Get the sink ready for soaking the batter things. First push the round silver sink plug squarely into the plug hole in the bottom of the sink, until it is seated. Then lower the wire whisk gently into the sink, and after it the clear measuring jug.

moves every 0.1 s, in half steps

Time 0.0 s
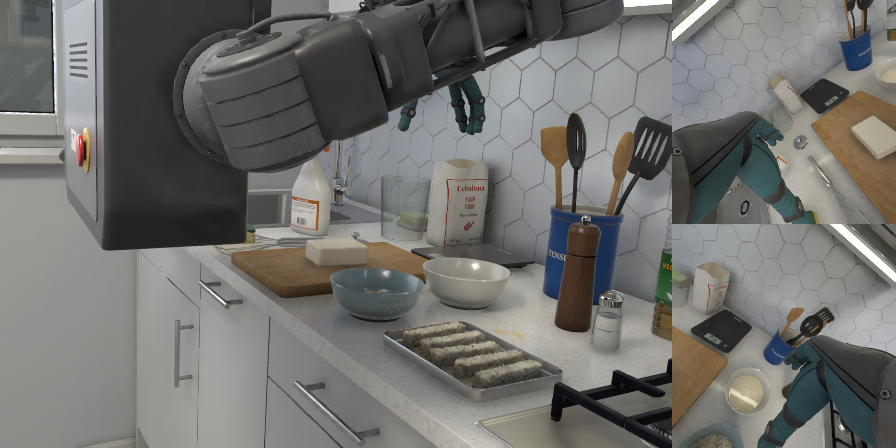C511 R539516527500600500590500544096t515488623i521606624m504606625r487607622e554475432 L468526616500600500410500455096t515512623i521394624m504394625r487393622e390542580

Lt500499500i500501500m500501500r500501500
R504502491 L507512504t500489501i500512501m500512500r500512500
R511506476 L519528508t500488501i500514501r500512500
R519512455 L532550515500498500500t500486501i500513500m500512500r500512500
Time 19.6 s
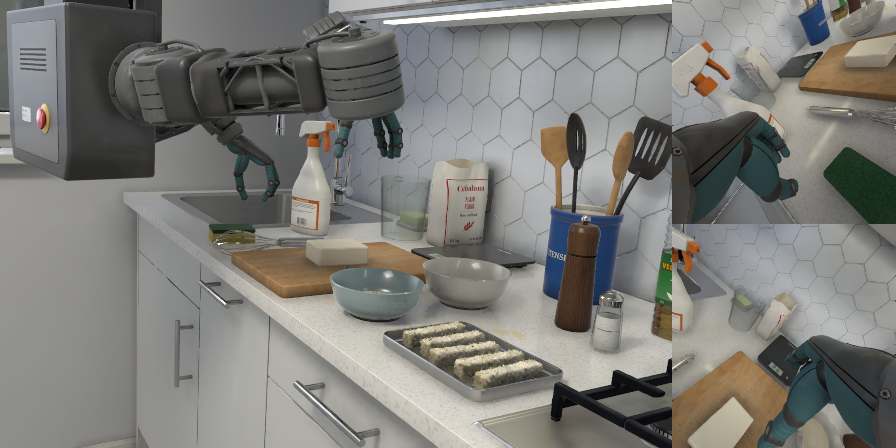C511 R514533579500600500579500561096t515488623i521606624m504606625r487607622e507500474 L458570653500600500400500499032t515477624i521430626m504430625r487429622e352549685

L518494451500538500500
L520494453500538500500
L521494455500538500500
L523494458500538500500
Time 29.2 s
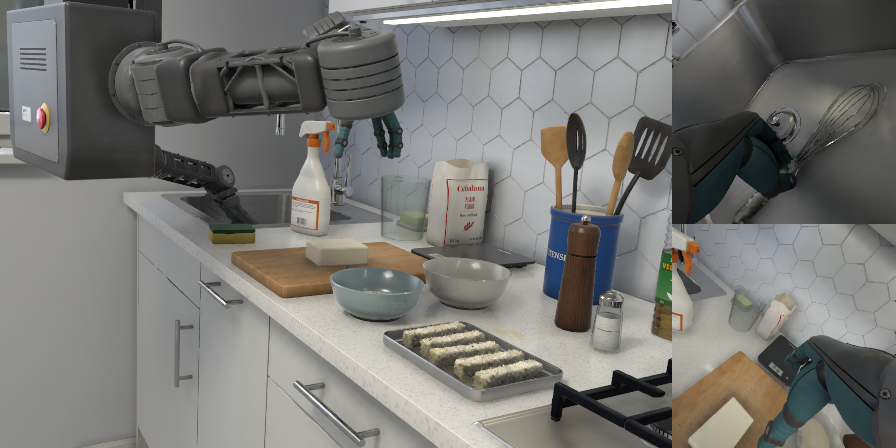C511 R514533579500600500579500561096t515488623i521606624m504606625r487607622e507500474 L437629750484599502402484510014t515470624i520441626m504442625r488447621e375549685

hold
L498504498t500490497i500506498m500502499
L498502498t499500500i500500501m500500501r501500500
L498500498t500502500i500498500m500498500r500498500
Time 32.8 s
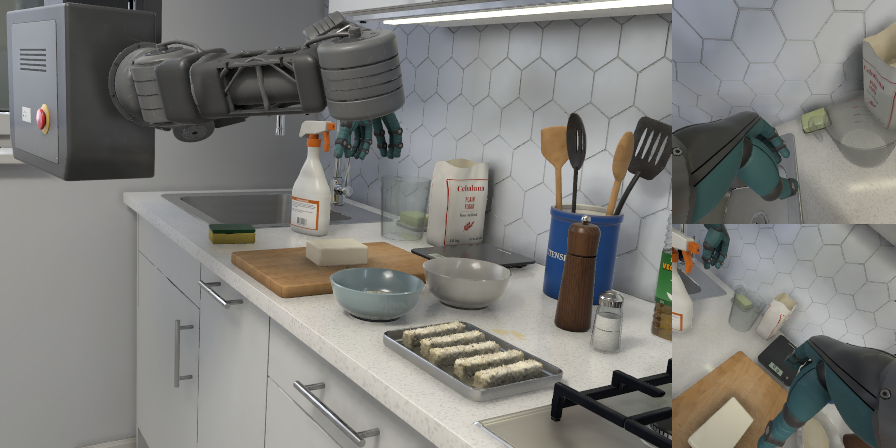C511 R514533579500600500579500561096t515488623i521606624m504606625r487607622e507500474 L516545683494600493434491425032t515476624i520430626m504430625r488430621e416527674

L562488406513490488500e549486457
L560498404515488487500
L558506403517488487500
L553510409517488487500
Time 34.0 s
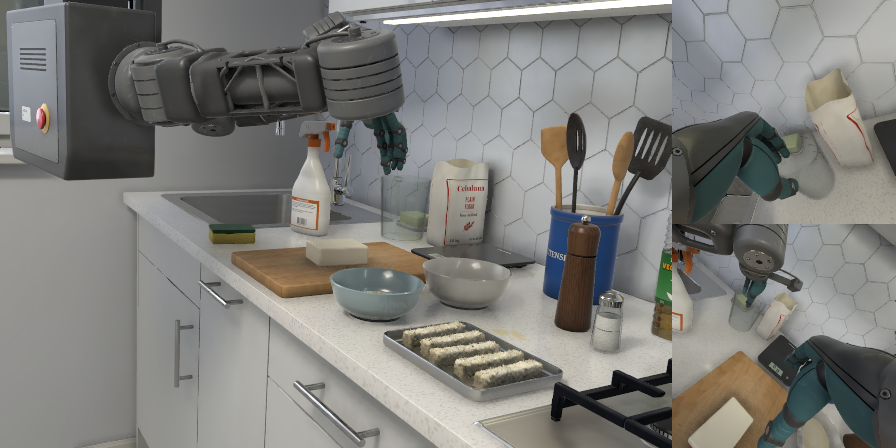C511 R514533579500600500579500561096t515488623i521606624m504606625r487607622e507500474 L535548652509599513445516418032t515476624i520430626m504430625r488430621e432523655

L504534513e496492511
L503550515
L502558511
L501552504
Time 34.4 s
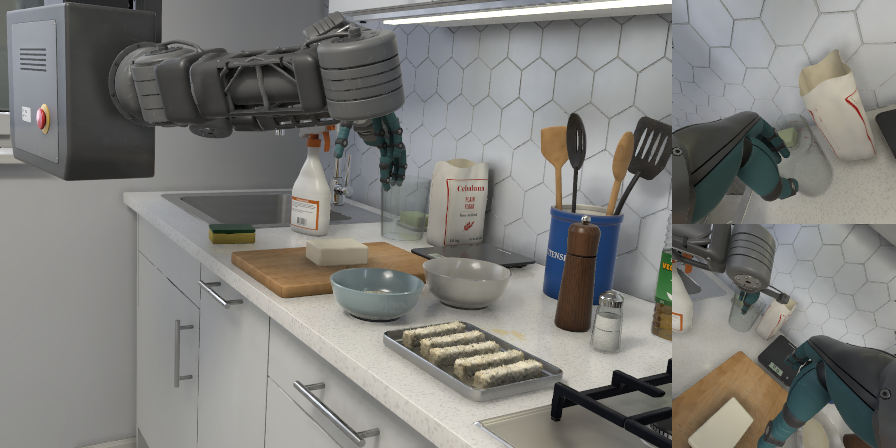C511 R514533579500600500579500561096t515488623i521606624m504606625r487607622e507500474 L536559655509599513445516418032t515476624i520430626m504430625r488430621e431524657

L500536500
L500518500
hold
hold
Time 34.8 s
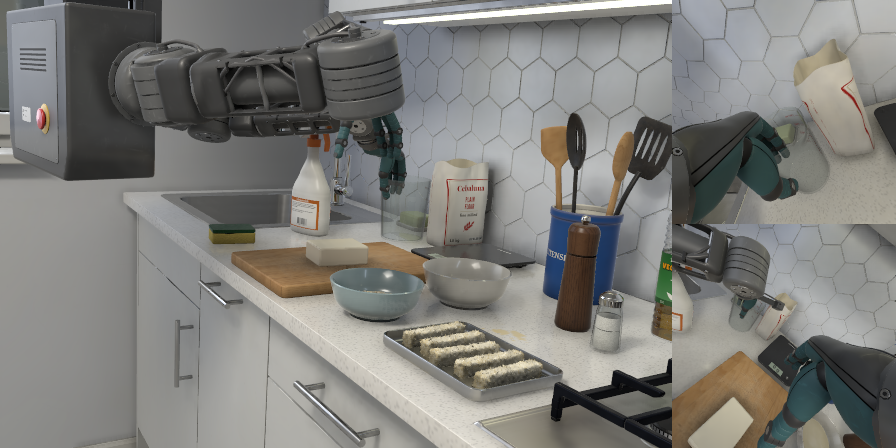C511 R514533579500600500579500561096t515488623i521606624m504606625r487607622e507500474 L536563655509599513445516418032t515476624i520430626m504430625r488429621e431527656

Lt500495500i501507500m500505500r500504500
hold
Lt500495500i500507499m500505500r500499500
Lt500495500i500507499m500505500r500498500
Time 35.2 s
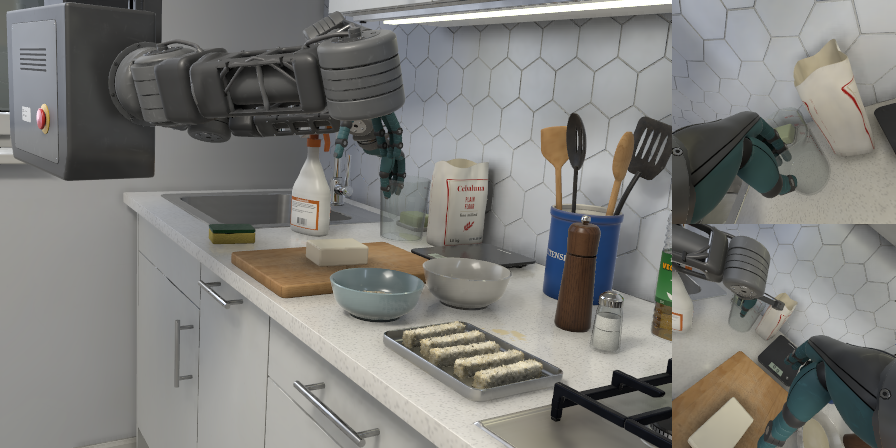C511 R514533579500600500579500561096t515488623i521606624m504606625r487607622e507500474 L536563655509599513445516418020t515471624i521437625m504436625r488431621e431527656

Li500506500m500505500
Lt500496500m500505500
Lt500496500i500505500m500505500
Lt500495500i500506500m500505500
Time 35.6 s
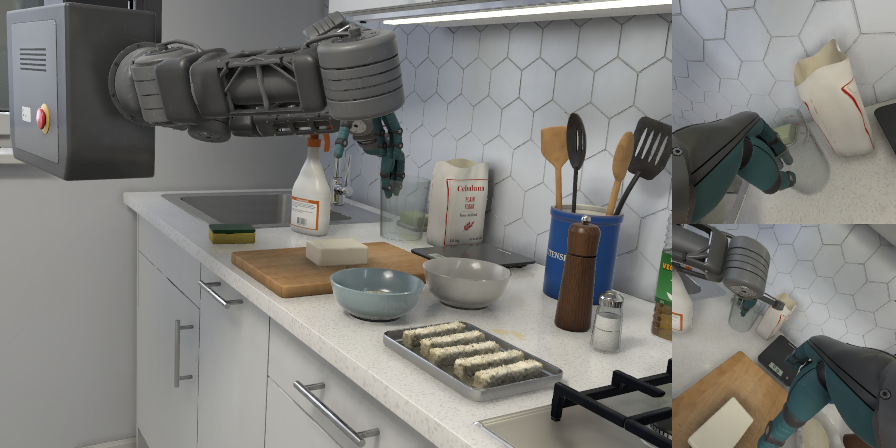C511 R514533579500600500579500561096t515488623i521606624m504606625r487607622e507500474 L536563655509599513445516418009t516466625i521444626m504442626r488430621e431527656

Lt500495500i500506500m500503500
Lt499495500i500505500m500499500
Lt499495500i500502500
Lt500494498i499506498m500503499r500501500
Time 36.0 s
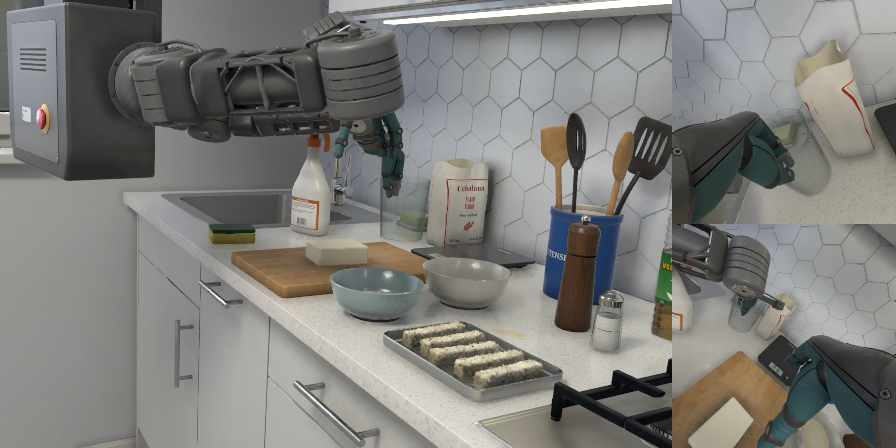C511 R514533579500600500579500561096t515488623i521606624m504606625r487607622e507500474 L536562655509599513445516418003t515462625i522447627m504442625r488430621e431527656

Lt502482492i498514494m500508497r500502500
Lt504470485i498520490m500511496r500504499
L500498498t506466482i498519490m501509496r500505499
L500486500t506465482i499520490m501510496
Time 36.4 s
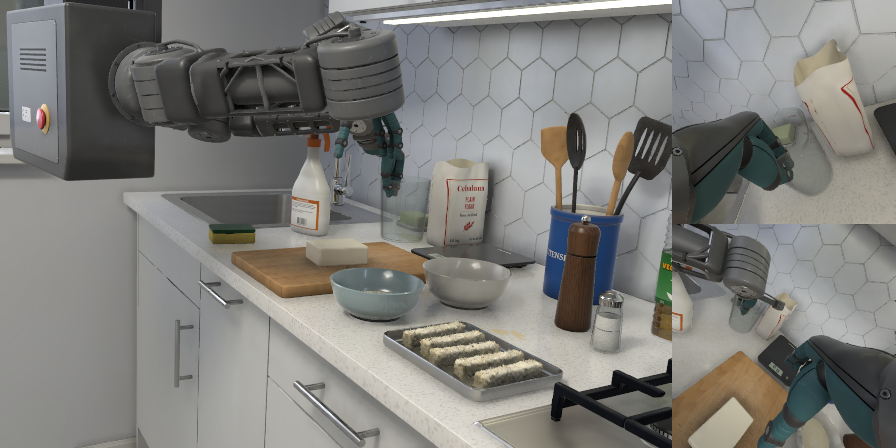C511 R514533579500600500579500561096t515488623i521606624m504606625r487607622e507500474 L536562655509599513445516418000t514461624i521449626m504445625r488434621e431527656

L500470502
L497454505t505467483r500503500
L496444507t505469484i498524489
L496448509
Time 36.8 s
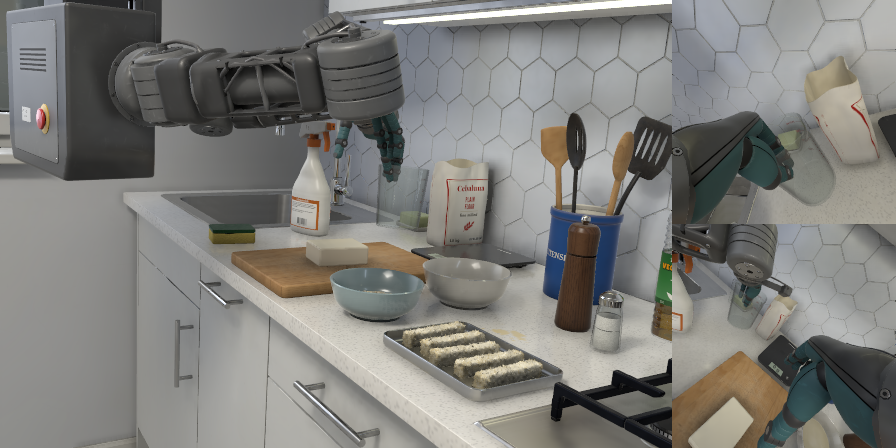C511 R514533579500600500579500561096t515488623i521606624m504606625r487607622e507500474 L535552656509599513445515418000t515460624i521448626m504446625r488436621e431523657

L496462507i498524488r500503499
L499480504
L500492502
hold
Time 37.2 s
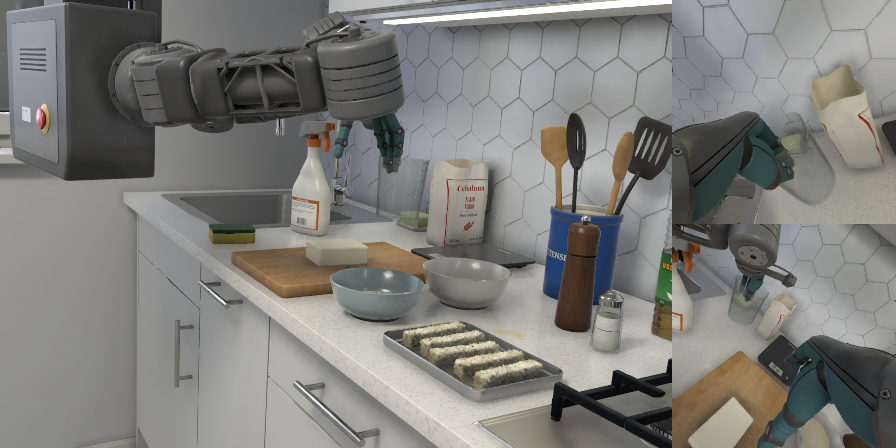C511 R514533579500600500579500561096t515488623i521606624m504606625r487607622e507500474 L535549657509599513445515418000t515460624i521448626m504446625r488437621e431521658

hold
L491488516502504500500e488492520
L478476536502510500500e471490543
L464462560502516498500
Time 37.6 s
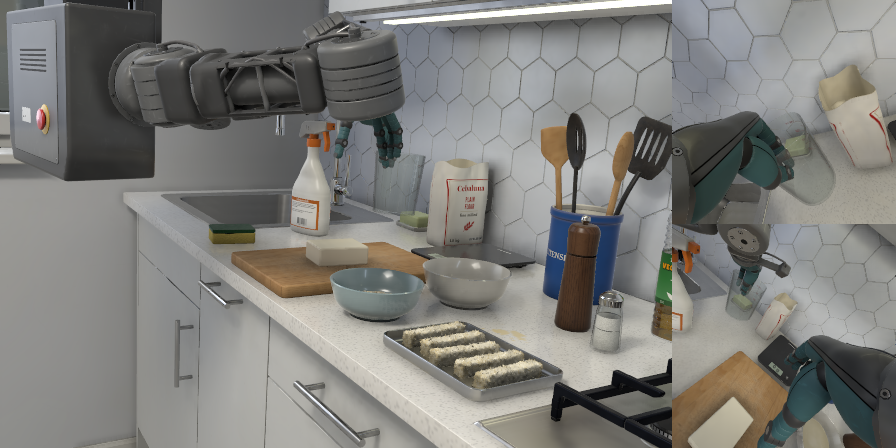C511 R514533579500600500579500561096t515488623i521606624m504606625r487607622e507500474 L532546662509599513441516421000t515460624i521448626m504446625r488437621e428520662

L453458572500520498500
L441460580500520498500
L433466582502518498500
L425480581502516498500e413502568
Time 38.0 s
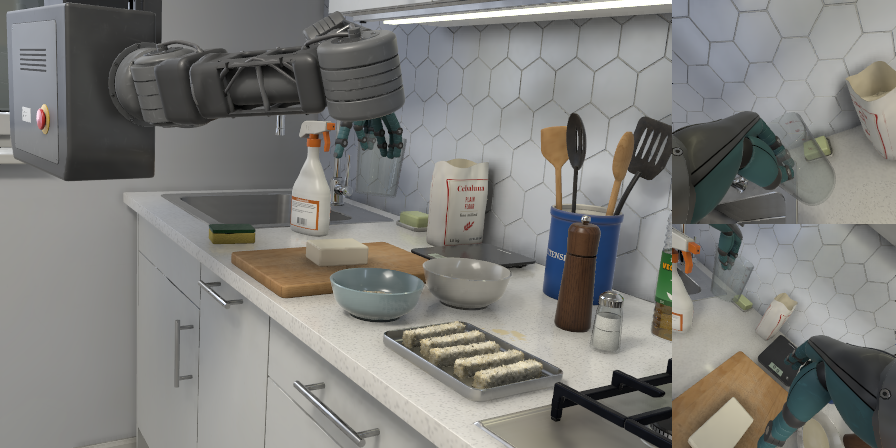C511 R514533579500600500579500561096t515488623i521606624m504606625r487607622e507500474 L519538679512598512431517430000t515460624i521448626m504446625r488437621e414520678

L421492578502514498500e406502563
L416502575502512498500
L415508571502510498500
L413518566502508498500
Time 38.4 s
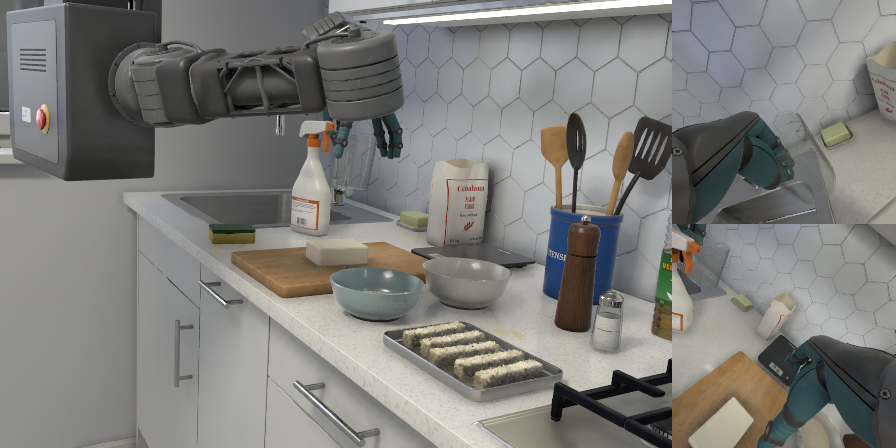C511 R514533579500600500579500561096t515488623i521606624m504606625r487607622e507500474 L501539695515598513426519436000t515460624i521448626m504446625r488437621e393523690

L416526565503506496500
L418538563503506496500
L423552558e400510513
L433568550500502498500e407508506
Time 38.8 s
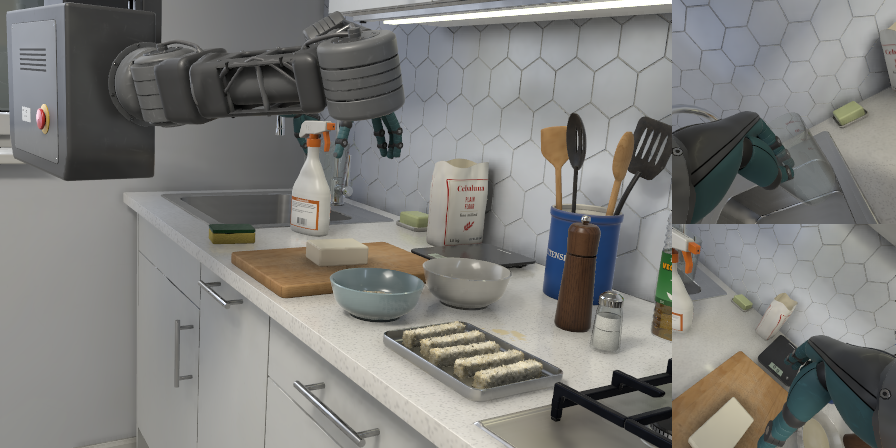C511 R514533579500600500579500561096t515488623i521606624m504606625r487607622e507500474 L484548708517598514424522439000t515460624i521448626m504446625r488437621e370526695

L443584540503500496500
L458596528503496496500
L472604519503494496500
L481608513503494496500
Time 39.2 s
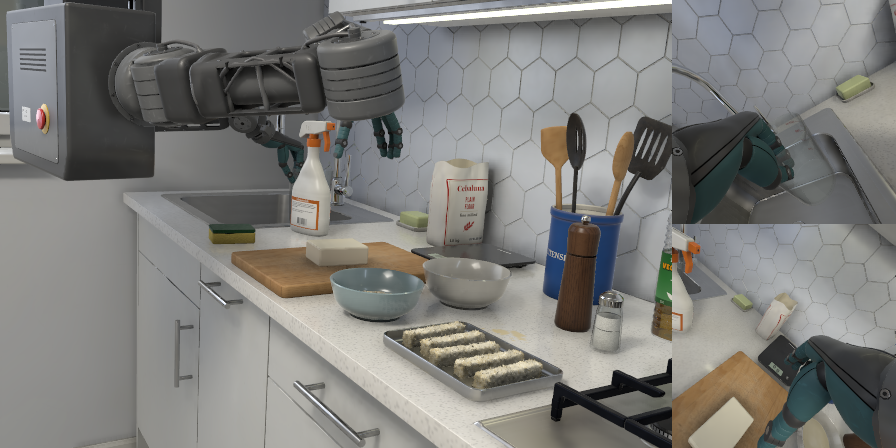C511 R514533579500600500579500561096t515488623i521606624m504606625r487607622e507500474 L476569714519597516426525438000t515460624i521448626m504446625r488437620e357531694

L484608511503494496500
L486606509503494496500
L491600506e496530489
L496582501500498498500e502524490
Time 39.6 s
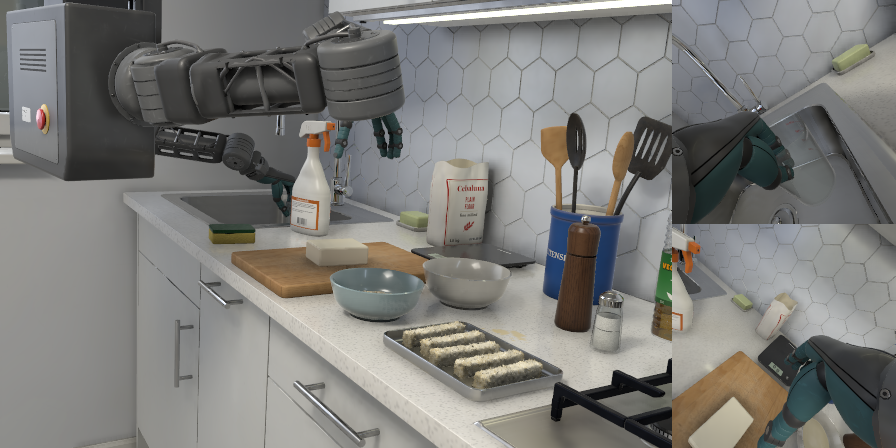C511 R514533579500600500579500561096t515488623i521606624m504606625r487607622e507500474 L473592715520596518428526436000t515460624i521448626m504446625r488437620e355538691

L498562502500498498500e504522491
L500542502e504516493
L500528500
L500520500
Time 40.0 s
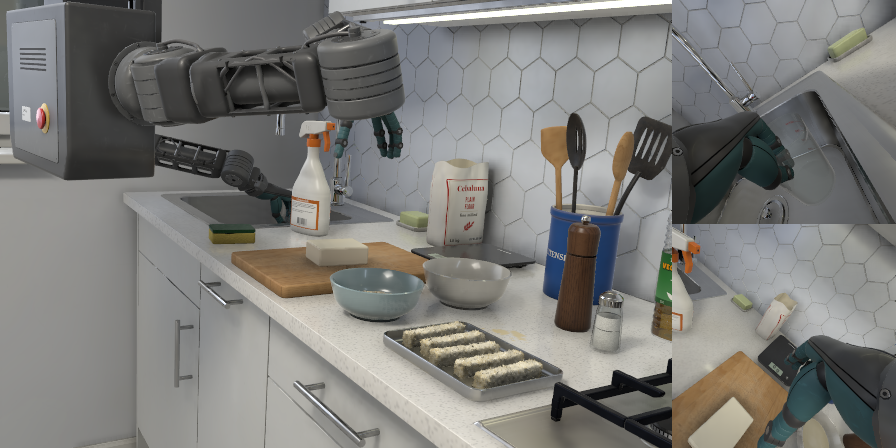C511 R514533579500600500579500561096t515488623i521606624m504606625r487607622e507500474 L473600715520596518428527436000t515460624i521448626m504446625r488437620e356542689

L500518500
L500516500
L500512502
L502510500
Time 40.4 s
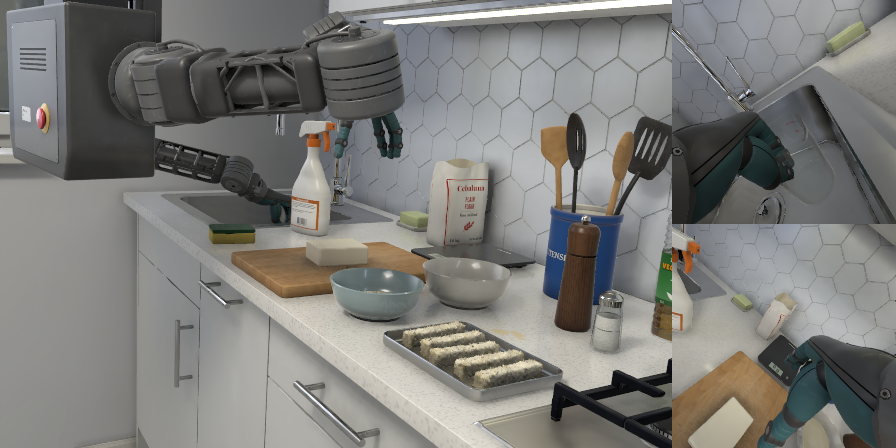C511 R514533579500600500579500561096t515488623i521606624m504606625r487607622e507500474 L473604715520596518428527435000t515460624i521448626m504446625r488437620e356543689

L502508500
L500508500
L500508500
hold
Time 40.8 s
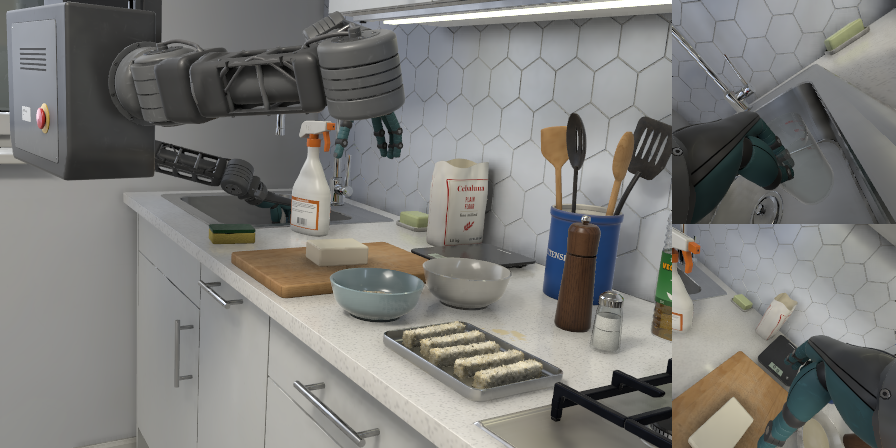C511 R514533579500600500579500561096t515488623i521606624m504606625r487607622e507500474 L473605715520596518428527436000t515460624i521448626m504446625r488437620e357544688

hold
hold
Lt504476489i498518492m500507496r500501500
Lt501491497i499506498m500503499
